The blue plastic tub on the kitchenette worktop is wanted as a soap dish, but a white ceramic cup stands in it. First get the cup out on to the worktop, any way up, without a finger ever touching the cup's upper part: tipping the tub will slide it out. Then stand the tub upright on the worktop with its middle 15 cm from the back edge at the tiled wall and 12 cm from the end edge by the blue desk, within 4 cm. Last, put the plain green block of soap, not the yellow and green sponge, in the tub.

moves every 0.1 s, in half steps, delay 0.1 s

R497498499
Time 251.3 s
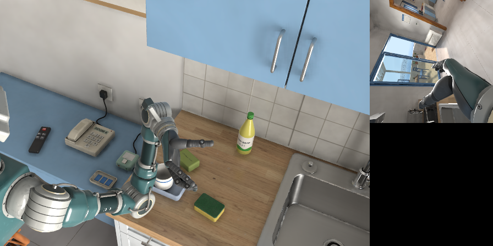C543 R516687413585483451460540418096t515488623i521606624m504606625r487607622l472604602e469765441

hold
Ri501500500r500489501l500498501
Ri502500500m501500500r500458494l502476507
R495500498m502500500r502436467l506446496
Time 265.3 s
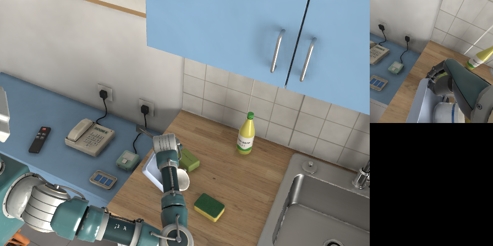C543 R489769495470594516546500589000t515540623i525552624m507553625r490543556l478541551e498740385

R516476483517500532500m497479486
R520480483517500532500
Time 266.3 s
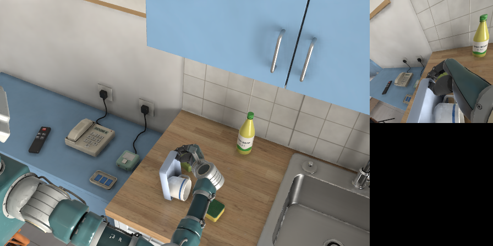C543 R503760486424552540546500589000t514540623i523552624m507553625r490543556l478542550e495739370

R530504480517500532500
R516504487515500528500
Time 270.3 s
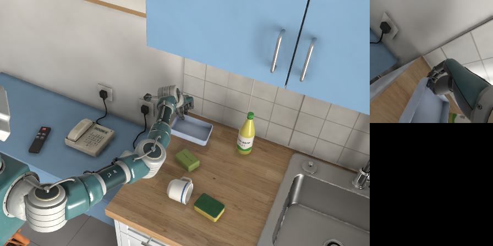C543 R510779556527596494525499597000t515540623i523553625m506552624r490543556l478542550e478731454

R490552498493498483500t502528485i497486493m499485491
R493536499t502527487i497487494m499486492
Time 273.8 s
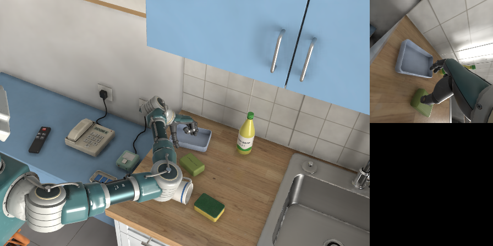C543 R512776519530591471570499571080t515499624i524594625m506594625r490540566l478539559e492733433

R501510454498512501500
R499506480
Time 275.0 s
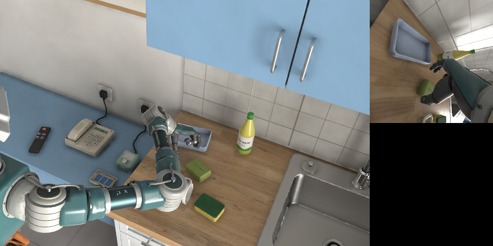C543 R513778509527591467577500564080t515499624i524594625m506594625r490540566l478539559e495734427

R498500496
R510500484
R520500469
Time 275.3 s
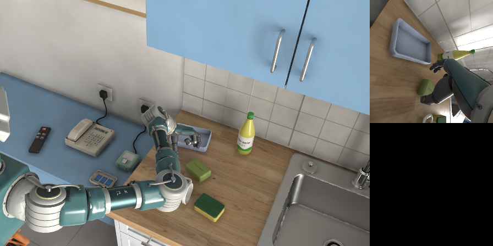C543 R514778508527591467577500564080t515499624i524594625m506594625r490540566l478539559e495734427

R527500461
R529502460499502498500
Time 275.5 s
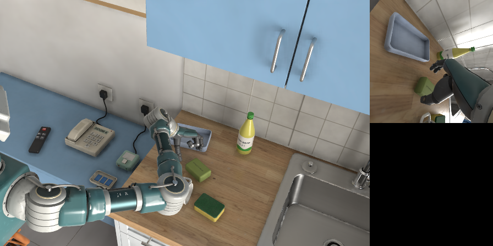C543 R517779505527591467577500564080t515499624i524594625m506594625r490540566l478539559e496734423

R527508461
R525518465
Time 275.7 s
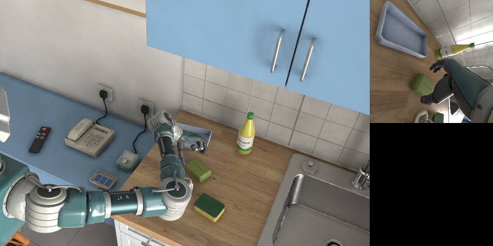C543 R520779500527590467578500563080t515499624i524594625m506594625r490540566l478539559e498733419

R517534476500502500500
R507542487t500503500i500496500m500497500
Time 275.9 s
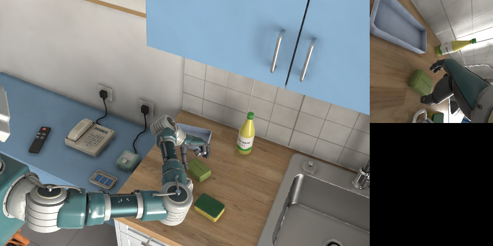C543 R523782497527590467578500563080t515499624i524594625m506594625r490540566l478539559e499734415

R502538495t500509500i500491500m500491500
R499524498t500512500i500487500m500488500
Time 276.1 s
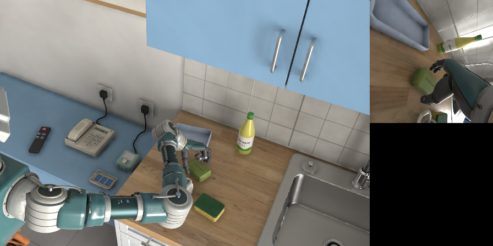C543 R524786496527590467578500563077t515501624i524592625m506593625r490540566l478539559e498735414

R496512497t500512500i500487500m500488500
Rt500511500i500487500m500488500
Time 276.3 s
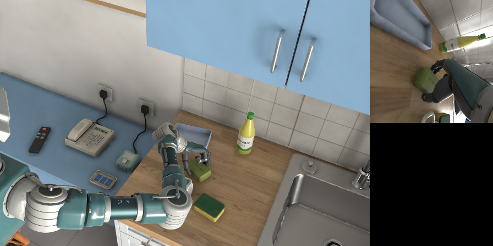C543 R524789496527590467578500562061t515509624i524584625m506585625r490540566l478539559e498737414

Rt500499500i500499500m500495500
Rt501518498i499493499m500494498r500500499l501500499
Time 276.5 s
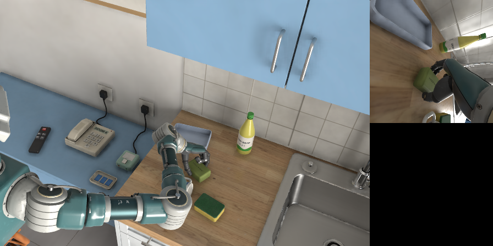C543 R524789496527590467578500562056t515509625i524580625m506581626r490540566l478539559e498737414

R497496499t503537492i498486498m499487496r500500497l501500497
R497482499t504549485i498478496m499481494
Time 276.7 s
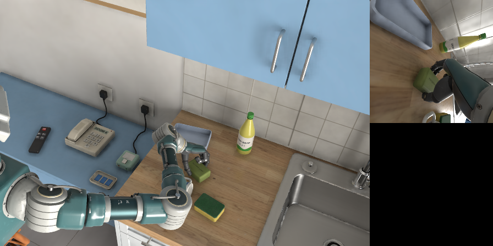C543 R524789496527590467578500562056t515510624i524580625m506581625r490540565l479539559e498737414

R498466505502498499500t504546486m499480494r500500497e505482504
R493450526502488499500t504547484i498473494m500476493r500500497l501501498
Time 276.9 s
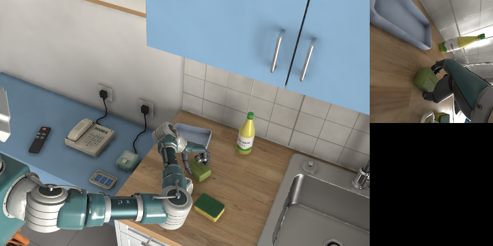C543 R524787496527590467578500563054t516512624i524581625m506581625r490540563l479539557e498737414

R487444549500476500500l501501498
R483454567499468498500r500500497l500501498
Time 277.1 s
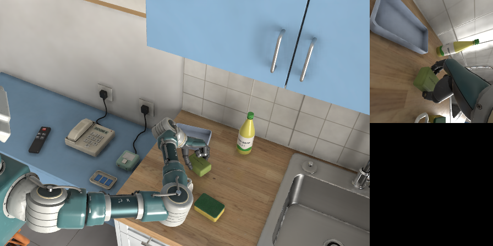C543 R523782500529591469574500567054t516512624i524581625m506581625r490540562l479540555e499734415

R483470576499464498500
R482484583500462500500r500501497l500500498
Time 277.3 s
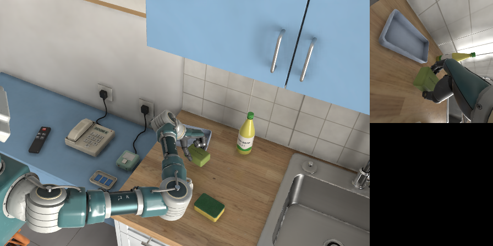C543 R522778508533590472565500576054t516513624i525581625m507581625r490540560l479540554e498732419

R483490590502462499500
R480496596502462499500r500501498l500501498
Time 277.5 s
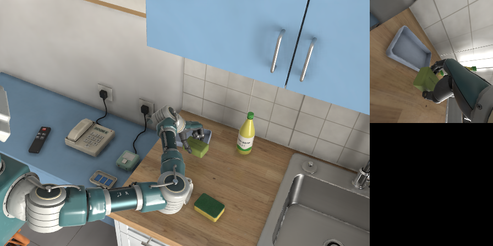C543 R521777517536590477554500584054t516513624i525581625m507581625r490540559l479540553e497732424

R479500599502464499500
R482504586502470499500t504547484r499501499l500501499e469496561
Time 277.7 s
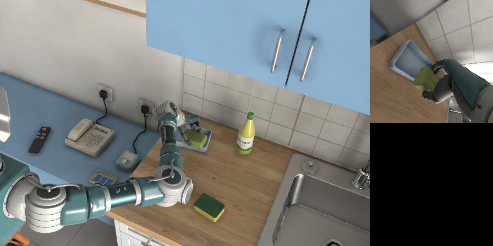C543 R519777528539590482542500591054t516513624i525581625m507581625r490541558l479541552e494732430

R486506564502478499500
R492504533
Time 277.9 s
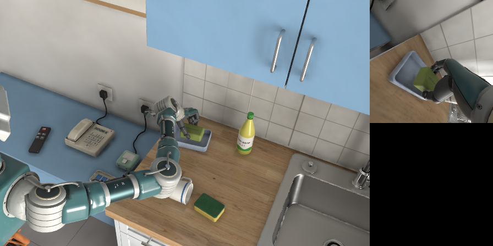C543 R518777537541590486532500595054t516513624i525581625m507581625r490541557l478541552e490732437

Rr500501499
hold
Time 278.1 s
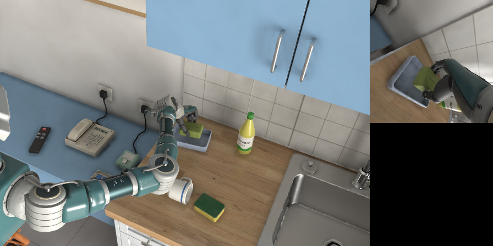C543 R517778540541590487530500596054t516512624i525581625m507581625r490542557l478541552e488732440

R496498497
hold
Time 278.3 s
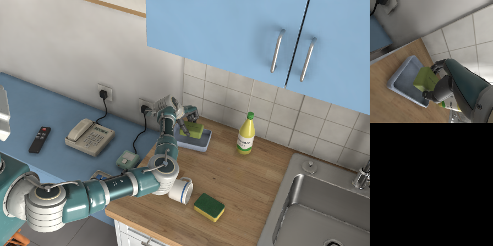C543 R518778540541590488530500596054t516512624i525581625m507581625r490542556l478541551e489732440

hold
R496498500
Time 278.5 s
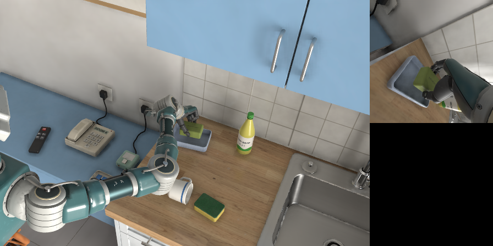C543 R517778540541590488530500596054t516512624i525581625m507581625r490542556l478541551e488732440

R494498501
hold
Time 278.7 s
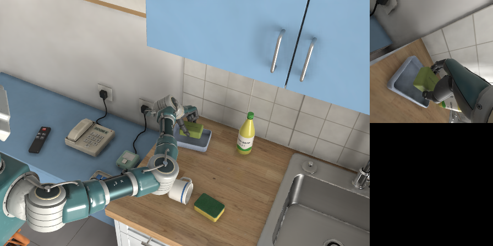C543 R517778540541590488530500596054t516512624i525581625m507581625r490542556l478541551e488732440

hold
hold
R496512497
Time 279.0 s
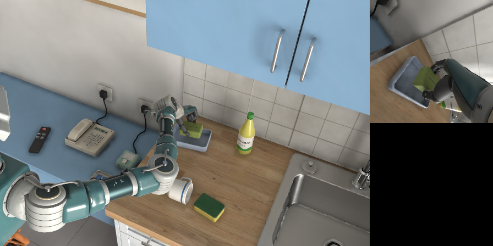C543 R517778540541590488530500596054t516512624i525581625m507581625r490542556l478541551e488732440

R496526497
R497536499500502500500
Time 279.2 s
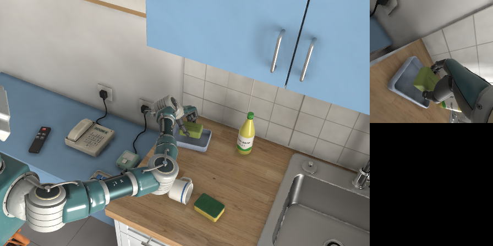C543 R517779540541590488530499596054t516512624i525581625m507581625r490542556l478541551e488732440

R497534499500502500500
R496526497
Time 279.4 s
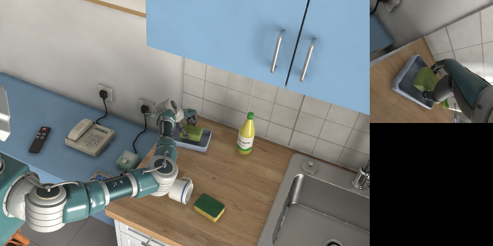C543 R517783540541590487530500595054t516512624i525581625m507581625r490542556l478541551e487734441

R496514497t503537491i498480497m499481496
R497506499t501513499i499493500m500493499
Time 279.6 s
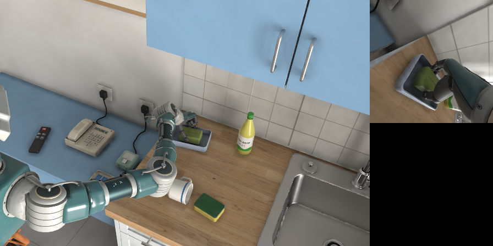C543 R517787540541590487531500595054t516512624i525581625m507581625r490542556l478541551e487736441

Rt500499500i500501500m500501500
R497500499t500499500i500501500
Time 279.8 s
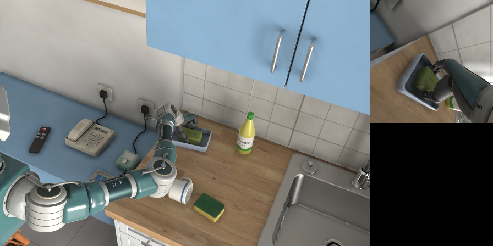C543 R517788540541590487531500595054t516512625i525581626m507581626r490542556l478541551e487736441

Rt500499500i500502500m500502500
R496500497t500499500i500502500m500502500
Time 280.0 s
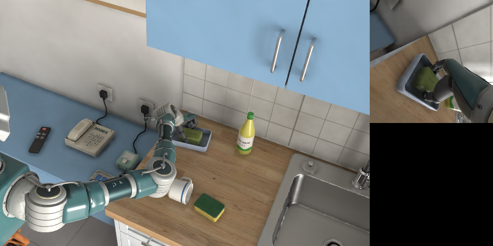C543 R517788540541590487531500595058t516509625i525582626m507583625r490542556l478541551e486736441

Rt500495499i500506500m500506500r500499501l500499501
Rt500491499i500509500m500509500r500497503l500499504
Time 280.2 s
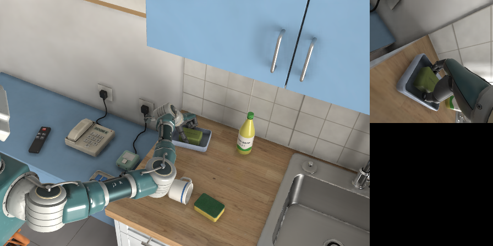C543 R517788540541590487530500595060t515509625i525584626m507584625r490542556l478541551e486736441

Rt500494500i499507500m499510500r500498506l500499503
Rt500496500m499509499l501498504
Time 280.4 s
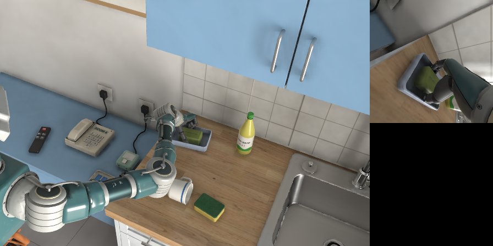C543 R517788540541590487531500595066t516507624i525588626m507587625r490540558l478540554e487736441

R497492499i499504499m499509499r500500503l501498503
R497480499t499496500i500504499m500508500r500500502l501499503
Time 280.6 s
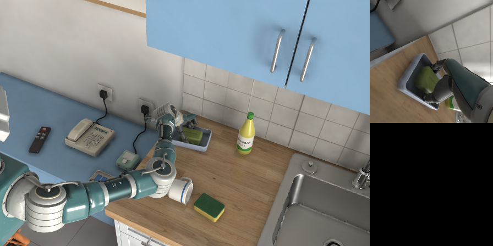C543 R517788540541590487531500595068t515507624i524590626m506590625r490540562l478539556e487736441

R495460496t499496500m500507500r500500502
R492438493i500501500m500504500r500500502l500500502
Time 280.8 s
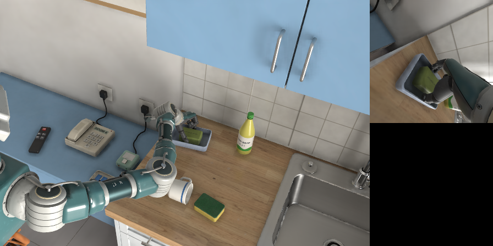C543 R517786540541590487531500595074t515505624i524592625m506596625r490540563l479539557e487736441

R487424484t500501500i500496500m500496500r500500503l500500502e517466489
R480422474t500498500i500500501m500496500r500500502
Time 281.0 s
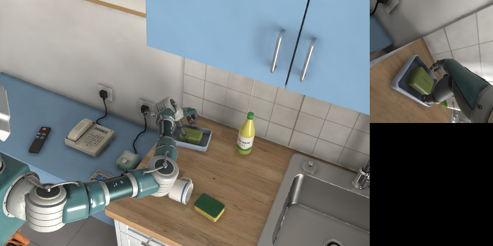C543 R516778539541590487530500595077t515503624i524593625m506598625r490540564l479539558e488734440

R473424462t500492500i500506500m500502500
R466432452t500486499i500513500m500510500
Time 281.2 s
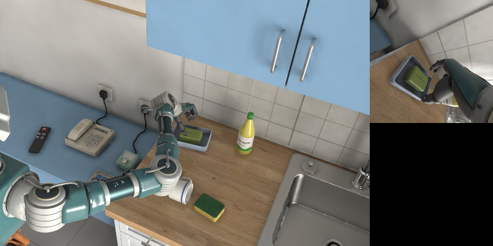C543 R514770536541590488530499595076t515503624i524592626m506594625r490540566l479539559e491730437

R465446450i500508500
R468462456i500505499
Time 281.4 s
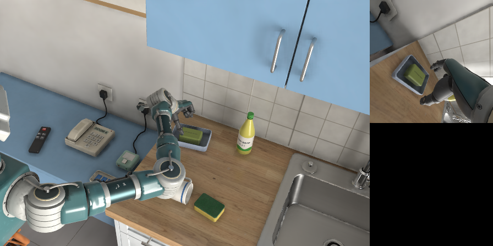C543 R511763531541590488530499595093t515493624i524602625m506601625r490540566l479539560e493727433

R477478469i500501500
hold
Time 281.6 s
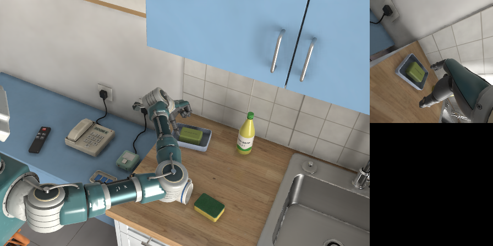C543 R508760527541590488530499595096t515490623i524601626m506604625r490540566l479539560e495726429

hold
hold
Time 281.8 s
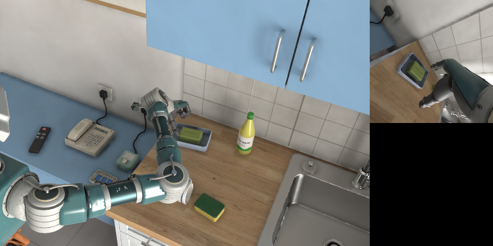C543 R507760526541590487530499595096t515490623i524602626m506604625r490540566l479539560e496726428

hold
R496498497
R496496497
